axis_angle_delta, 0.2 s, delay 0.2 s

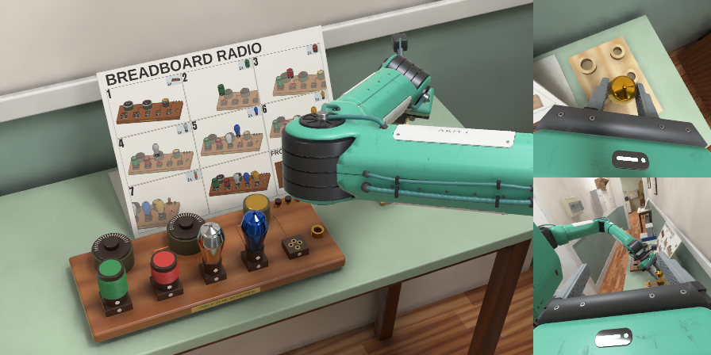R 480 -226 461, 9 99 -7, 99 -9 -9, 110. L 641 74 133, 41 -48 -77, -76 -65 -1, 43. Camera -190 1024 1082, 59 -45 -67, -60 -80 1

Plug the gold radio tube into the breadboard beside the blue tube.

right position: 0.0 0.0 0.0; rotation: -0.71 -0.67 -0.19 0.1
left position: -1.0 4.6 0.4; rotation: 0.00 -0.02 1.00 17.7; gripper: 3.1
